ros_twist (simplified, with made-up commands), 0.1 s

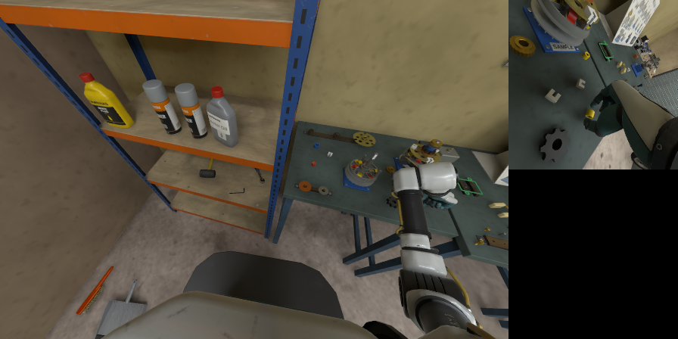R 450 -552 20, -16 -6 -99, 38 -93 -1, 14, tips 15 27 124, 15 68 125, 7 43 74, -10 40 66, -22 39 60. Base. Head 9 51. Camera 80 7 604, 60 10 -79, 15 -99 -1

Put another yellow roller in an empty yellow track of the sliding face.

twist: {linear: {x: 0.000, y: 0.000, z: 0.000}, angular: {x: 0.00, y: 0.00, z: 0.00}}
gripper: {position: 0.008}
thumb: {thumb_x: 0.000, thumb_y: 0.000, thumb_z: 0.000}
index: {index_x: 0.000, index_y: -0.017, index_z: 0.003}
middle: {middle_x: 0.000, middle_y: 0.000, middle_z: 0.000}
ring: {ring_x: 0.000, ring_y: 0.000, ring_z: 0.000}
little: {little_x: 0.000, little_y: 0.000, little_z: 0.000}
cmd_vel: {linear: {x: 0.000, y: 0.000}, angular: {z: 0.00}}
head: {pan: 0.00, tilt: 0.00}
